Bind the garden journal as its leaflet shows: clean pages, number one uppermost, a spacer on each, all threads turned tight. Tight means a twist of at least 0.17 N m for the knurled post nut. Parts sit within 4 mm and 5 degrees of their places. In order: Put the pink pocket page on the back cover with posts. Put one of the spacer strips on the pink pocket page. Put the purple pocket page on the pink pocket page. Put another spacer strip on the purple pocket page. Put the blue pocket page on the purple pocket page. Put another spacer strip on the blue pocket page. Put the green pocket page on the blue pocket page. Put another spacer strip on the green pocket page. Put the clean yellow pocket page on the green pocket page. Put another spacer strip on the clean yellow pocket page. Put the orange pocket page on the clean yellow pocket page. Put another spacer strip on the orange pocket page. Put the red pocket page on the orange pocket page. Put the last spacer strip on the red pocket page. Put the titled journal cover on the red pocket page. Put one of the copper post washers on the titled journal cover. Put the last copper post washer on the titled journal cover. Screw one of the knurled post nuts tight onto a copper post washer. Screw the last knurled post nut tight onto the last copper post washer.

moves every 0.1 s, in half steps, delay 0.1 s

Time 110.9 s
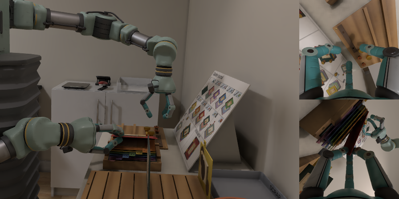C510 R482571469579515560499403525003t500490647i507506646m493506646e384578389 L515570531500600500400500497047t500535637i526485633m474485633e455493564

R480506478496494506500t500494499i506502500 L500518498t500504505i499501500m501501500
R473510475496494506500t500496500i505502501m496502501 L502518498t500503500
R467510471494494508500m497501501 L502518498t500499495
R459504467494492508500 L502518498t500495495
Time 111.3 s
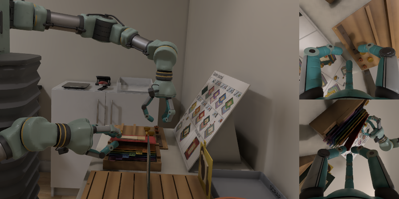C510 R480573467577518562502404527014t500483646i512508646m488508646e384577384 L516574531500600500400500497042t500533638i523487632m477487632e455495562

R465492463492490506500 L500518500
R483476458492488500500t500501500i501500500 L502518500t500501500i499501500m501500500
R505470456488482490500 L502518500t500498500i500500501m500499500
R519476456484476480500 L502520498
